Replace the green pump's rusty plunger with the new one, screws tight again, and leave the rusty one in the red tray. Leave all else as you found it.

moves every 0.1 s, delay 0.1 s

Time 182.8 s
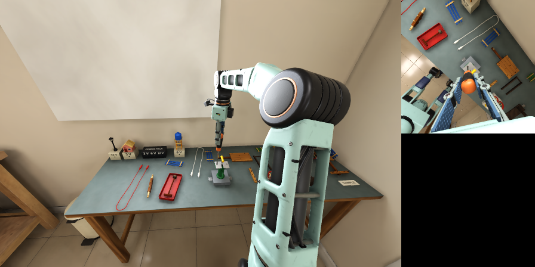C531 R522594390501600501550499587032e540519303

R501504501500558500500
R501505500500557500500
R501505500500557500500
R501505501500558499500
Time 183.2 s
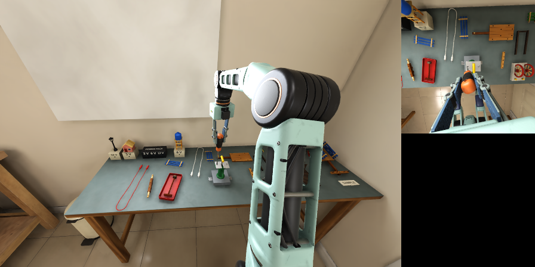C531 R523594389501600500598499519032e536518303

R500505501499558499500
R501505500500558499500e496500501
R501505500500557500500
R502505500500557500500
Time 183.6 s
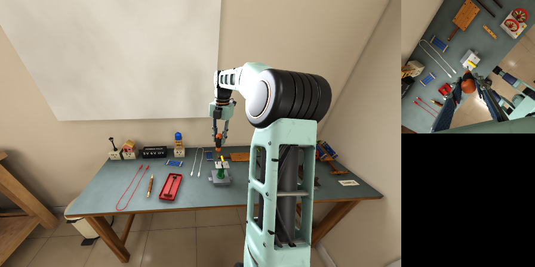C531 R522594389501600499578499438032e533518303

R501505501499557500500
R500505500499558500500
R500505500499558500500
R500505500499557500500
